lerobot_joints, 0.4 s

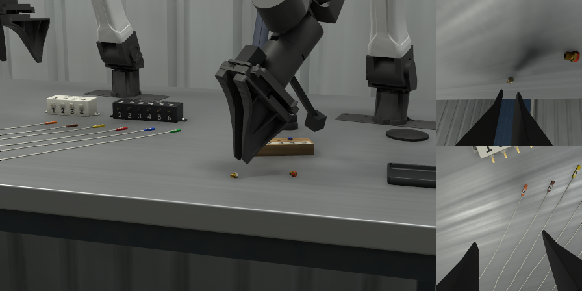R joints 0 23 75 80 89 -2, 398 -297 127, 3 2 -100, -5 100 2, 75. L joints 11 19 111 10 76 -16, 506 184 33, 57 -36 -73, 54 84 0, 16. Camera 1265 497 261, -88 -41 -26, -42 91 1
{"right_j1.pos": 0.2, "right_j2.pos": 23.1, "right_j3.pos": 75.1, "right_j4.pos": 80.1, "right_j5.pos": 88.8, "right_j6.pos": -2.4, "right_grip.pos": 100, "left_j1.pos": 10.9, "left_j2.pos": 19.1, "left_j3.pos": 110.6, "left_j4.pos": 9.5, "left_j5.pos": 75.7, "left_j6.pos": -16.3, "left_grip.pos": 21}

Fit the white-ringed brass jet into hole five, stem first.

{"right_j1.pos": 0.2, "right_j2.pos": 23.1, "right_j3.pos": 75.1, "right_j4.pos": 80.1, "right_j5.pos": 88.8, "right_j6.pos": -2.4, "right_grip.pos": 100, "left_j1.pos": 9.8, "left_j2.pos": 22.8, "left_j3.pos": 108.7, "left_j4.pos": 9.6, "left_j5.pos": 70.3, "left_j6.pos": -23.3, "left_grip.pos": 21}
